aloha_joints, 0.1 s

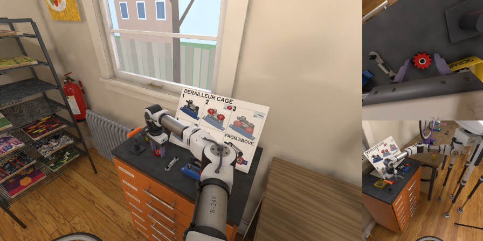R joints 32 87 -90 66 -93 88 -94, 882 17 13, 0 0 -100, 78 62 0, 58. Torso joints 690. Base. Head -8 33. Camera 258 -12 597, 83 -12 -55, -14 -99 0
[0.552, 1.521, -1.578, 1.156, -1.616, 1.540, -1.637, 0.53, 0.690, 0.000, 0.000, 0.000, -0.138, 0.577]

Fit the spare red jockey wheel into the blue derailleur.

[0.554, 1.521, -1.578, 1.157, -1.616, 1.540, -1.639, 0.17, 0.690, 0.000, 0.000, 0.000, -0.138, 0.578]
